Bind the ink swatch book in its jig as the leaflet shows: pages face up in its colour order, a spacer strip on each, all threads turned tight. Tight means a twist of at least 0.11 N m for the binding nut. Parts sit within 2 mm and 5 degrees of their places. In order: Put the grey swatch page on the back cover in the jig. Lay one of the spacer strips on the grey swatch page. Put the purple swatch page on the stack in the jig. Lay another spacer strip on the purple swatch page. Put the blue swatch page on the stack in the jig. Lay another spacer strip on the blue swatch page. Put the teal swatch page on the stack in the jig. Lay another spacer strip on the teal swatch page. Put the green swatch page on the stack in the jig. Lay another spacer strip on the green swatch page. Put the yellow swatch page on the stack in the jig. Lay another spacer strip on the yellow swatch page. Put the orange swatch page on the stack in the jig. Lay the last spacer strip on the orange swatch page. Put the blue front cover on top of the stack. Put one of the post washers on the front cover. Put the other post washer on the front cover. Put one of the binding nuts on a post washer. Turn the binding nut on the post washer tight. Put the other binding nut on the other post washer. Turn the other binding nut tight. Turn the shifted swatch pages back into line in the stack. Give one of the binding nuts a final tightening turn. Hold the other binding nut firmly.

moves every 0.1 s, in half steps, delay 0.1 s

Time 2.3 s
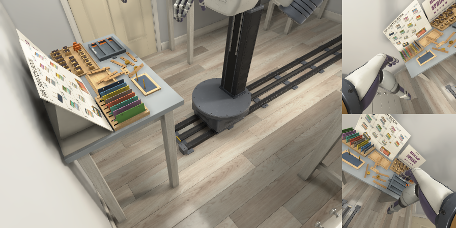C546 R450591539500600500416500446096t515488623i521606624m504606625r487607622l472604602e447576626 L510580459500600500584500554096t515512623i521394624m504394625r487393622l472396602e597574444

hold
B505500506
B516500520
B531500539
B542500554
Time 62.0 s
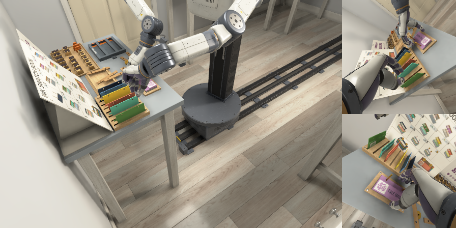C546 R456649463506600496419502441074t515502625i521592626m504591625r488591621l473591609e435568547 L458628410468595492553511416013t515467624i523439625m507439625r490460566l479461560e541592446

R500442500
R500448500500500500500e502466510
R500466500
R500486500
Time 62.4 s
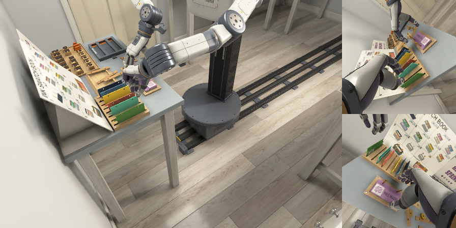C546 R456639463506600496419502441074t515502625i521592626m504591625r488591621l473591609e435562549 L458628410468595492553511416013t515467624i523439625m507439625r490460566l479461560e541592446

hold
hold
R500502500
hold
hold
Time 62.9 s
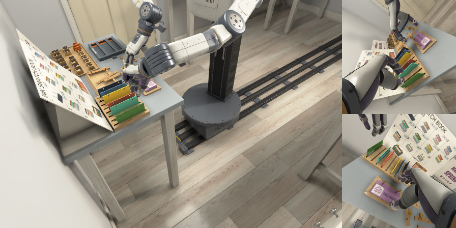C546 R456638463506600496419502441074t515502625i521592626m504591625r488591621l473591609e435562549 L458628410468595492553511416013t515467624i523439625m507439625r490460566l479461560e541592446

R500502500
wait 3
Rt500499500m500499500
Rt500496500i498504500m500488498r500493500l500501500
Rt500491500i496509500m501465482r500469490l502483502
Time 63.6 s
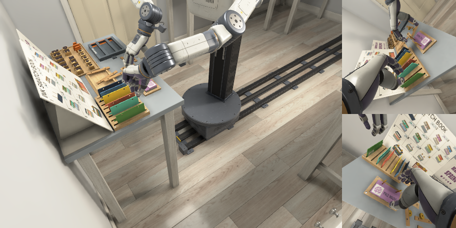C546 R456639463506600496419502441074t515502625i521592626m504591625r488591621l473591609e435562549 L458628410468595492553511416013t515467624i523439625m507439625r490460566l479461560e541592446

Rt500488499i495512498m501459463r502452467l506456490
Rt500490498i496509498m502469455r503460450l507449464
Rm501487469l503470453
Rr501497482l501493466
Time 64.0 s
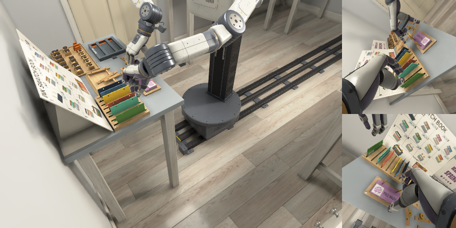C546 R456639463506600496419502441070t515489623i516604624m506545582r490540579l479539585e435562549 L458628410468595492553511416013t515467624i523439625m507439625r490460566l479461560e541592446

Rm500499496r500500496l499503487
Rr500501495l500501494
Rm500500499
hold
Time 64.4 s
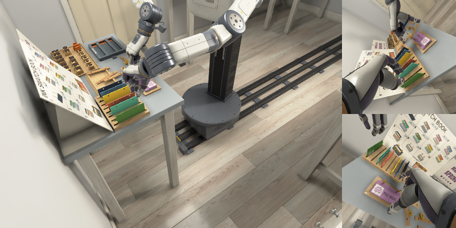C546 R456639463506600496419502441072t515488623i515606624m506543575r490540569l478539562e435562549 L458628410468595492553511416013t515467624i523439625m507439625r490460566l479461560e541592446

Rt500503501i500497501
R490500526t500516501i500483500
R476502568501502502500i500483499
R463504602502502504500t500512499i500487494e458484581
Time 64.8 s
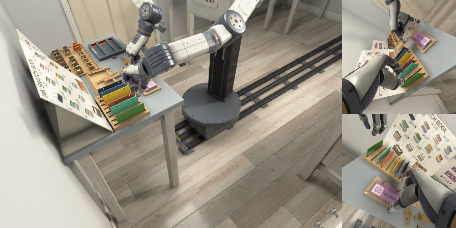C546 R454639467505600496419502441056t515498625i515594625m506543574r490540566l478539559e432562554 L458628410468595492553511416013t515467624i523439625m507439625r490460566l479461560e541592446

R459504613502502504500t500507493i501487483e458484592
R459502613503502503500t501511486i501489485e462490596
R462502610503502503500t500510484i501490490e467494601
R462504610503502503500t501511489i501490498e473496605
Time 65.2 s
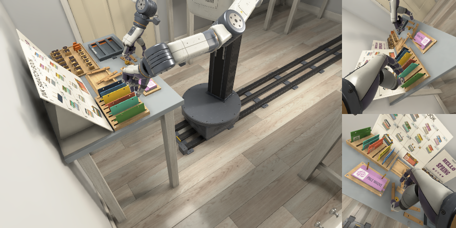C546 R446639489503600497418501443033t516512615i516577608m506543574r490540566l478539559e423559574 L458628410468594492553511416013t515467624i523439625m507439625r490460566l479461560e541592446

R460504610t501511495i501488500e480500610
R460506610503502503500t501510498i500495500e484506615
R461506608503502503500t501510499i501495500e490518619
R468524589e492542603
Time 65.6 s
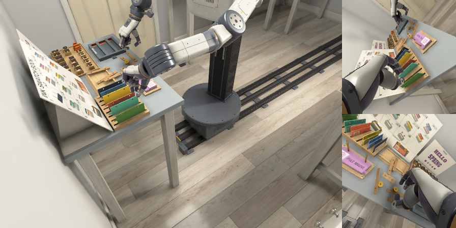C546 R438640512501600499417500444015t517525607i517566608m506543574r490540566l478539559e420561598 L458628410468594492553511416013t515467624i523439625m507439625r490460566l479461560e541592446

R477546561503502501500t499497500e493552567
R487564534t499497499i500495498m500500498r500500498l501501498e494558529
R495570513t500501500i499500500m500501500r499500500l501500500e493556503
R498552501i500501500m500500501r500500501l500500501e494544496
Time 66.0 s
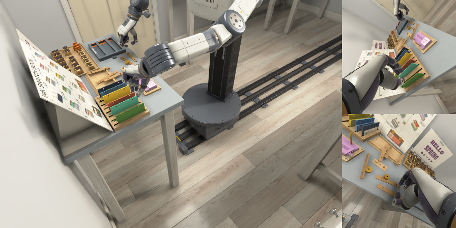C546 R433650523500600500417500444012t517526606i518562607m506543573r490540565l479539558e418572607 L458628410468595492553511416013t515467624i523439625m507439625r490460566l479461560e541592446

R499524498e498518495
R500506500t500501499i500498499m500500499r500500499l500500499
Rt501500500i499500500m500501500r499500500l501500500
Rt500502499i500498499m500500499r500500499l500500499
